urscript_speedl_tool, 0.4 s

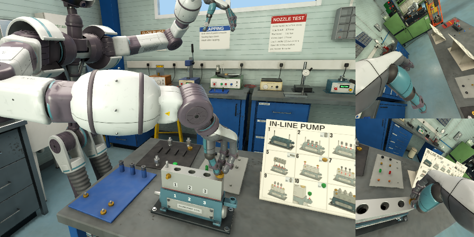R 118 349 563, 2 100 -1, 82 -1 57, 2, tips 21 47 152, 33 69 153, 9 71 152. L 216 -92 1193, -1 100 0, -99 -1 10, 119, tips 21 14 152, 30 -130 154, 6 -130 154. Base. Camera 540, -1 32 95, 100 3 0

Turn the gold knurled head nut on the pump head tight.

speedl(in_tool([0.002, 0.001, 0.004, 0.01, 0.00, 0.57]), a=5) # right
rq_move(255) # right
set_thumb([0.001, 0.009, -0.004]) # right
set_index([-0.001, -0.006, -0.003]) # right
set_middle([-0.001, -0.004, -0.002]) # right
speedl(in_tool([0.000, 0.000, 0.000, 0.00, 0.00, 0.00]), a=5) # left
rq_move(0) # left
set_thumb([0.000, 0.000, 0.000]) # left
set_index([0.000, 0.000, 0.000]) # left
set_middle([0.000, 0.000, 0.000]) # left
set_base([0.000, 0.000, 0.000])
